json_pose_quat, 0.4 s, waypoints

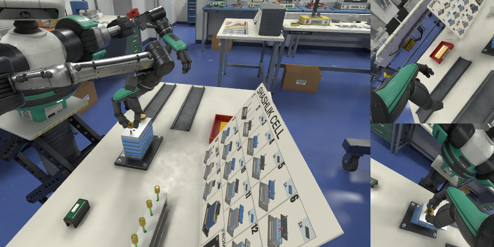R 429 -66 145, 0 0 -100, -100 -1 0, 16, tips 15 28 125, 24 57 126, 6 60 125, -10 42 56, -22 41 51. L 415 321 182, 0 0 -100, -98 21 0, 77, tips 15 -1 124, 24 -93 125, 7 -93 126, -10 -40 66, -22 -39 59. Base. Camera 777 -516 496, -30 78 -54, 93 36 0
{"right": {"position": [0.429, -0.066, 0.145], "rotation": [0.001, -0.709, 0.705, -0.002], "gripper": 0.016, "thumb": [0.015, 0.028, 0.125], "index": [0.024, 0.057, 0.126], "middle": [0.006, 0.060, 0.125], "ring": [-0.010, 0.042, 0.056], "little": [-0.022, 0.041, 0.051]}, "left": {"position": [0.415, 0.321, 0.182], "rotation": [0.003, 0.628, -0.778, 0.001], "gripper": 0.077, "thumb": [0.015, -0.001, 0.124], "index": [0.024, -0.093, 0.125], "middle": [0.007, -0.093, 0.126], "ring": [-0.010, -0.040, 0.066], "little": [-0.022, -0.039, 0.059]}, "base": [0.000, 0.000, 0.000]}

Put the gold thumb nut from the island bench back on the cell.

{"right": {"position": [0.427, -0.066, 0.141], "gripper": 0.001, "thumb": [0.017, 0.040, 0.122], "index": [0.022, 0.050, 0.123], "middle": [0.006, 0.055, 0.123], "ring": [-0.010, 0.041, 0.056], "little": [-0.021, 0.041, 0.052]}, "left": {"position": [0.415, 0.322, 0.182], "thumb": [0.015, 0.000, 0.124], "ring": [-0.010, -0.041, 0.065], "little": [-0.021, -0.039, 0.059]}}
